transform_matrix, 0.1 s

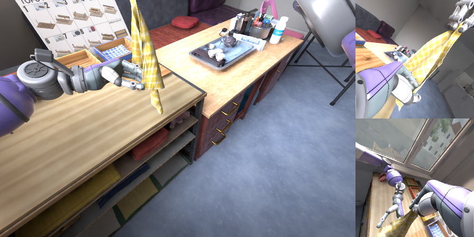R 569 90 377, -4 17 -98, -3 98 18, 0, tips 13 50 122, 22 51 126, 3 53 128, -12 47 122. L 534 94 184, -28 -93 -26, -96 29 0, 17, tips 15 -30 125, 21 -62 126, 4 -63 126, -13 -63 122. Base. Head 0 50. Camera 197 0 434, 64 0 -77, 0 -100 0
right matrix: -0.999 -0.032 -0.038 0.569 -0.039 0.984 0.175 0.090 0.032 0.176 -0.984 0.377; gripper: 0.000; thumb: 0.013 0.050 0.122; index: 0.022 0.051 0.126; middle: 0.003 0.053 0.128; ring: -0.012 0.047 0.122
left matrix: -0.078 -0.957 -0.278 0.534 -0.246 0.289 -0.925 0.094 0.966 -0.004 -0.258 0.184; gripper: 0.017; thumb: 0.015 -0.030 0.125; index: 0.021 -0.062 0.126; middle: 0.004 -0.063 0.126; ring: -0.013 -0.063 0.122
base: 0.000 0.000 0.000
head: 0.002 0.872

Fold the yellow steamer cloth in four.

right thumb: 0.021 0.084 0.099; index: 0.018 0.024 0.111; middle: 0.005 0.035 0.117
left matrix: -0.078 -0.957 -0.278 0.533 -0.246 0.289 -0.925 0.092 0.966 -0.004 -0.258 0.192; gripper: 0.018; index: 0.021 -0.063 0.126; middle: 0.004 -0.064 0.126; ring: -0.013 -0.064 0.122
head: 0.001 0.872
